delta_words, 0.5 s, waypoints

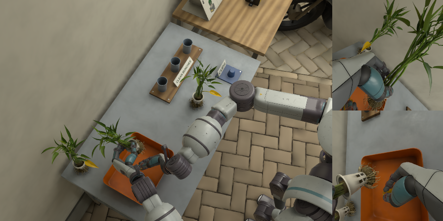R -92 1508 446, -89 43 -12, 30 78 55, 1, tips 22 48 153, 30 71 154, 6 68 154. L -151 1386 502, 14 31 94, 94 -34 -3, 20, tips 21 -37 152, 34 -78 154, 9 -77 154. Base. Camera 1598, 1 90 44, 100 -2 0

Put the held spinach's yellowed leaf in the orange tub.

R left 9 down 22 away 16 tipaway 18 ccw 7 tipright 9 close 1t501505499i499496499m500498499 L up 1 close 14t505472490i497518493m499514494 B500500500
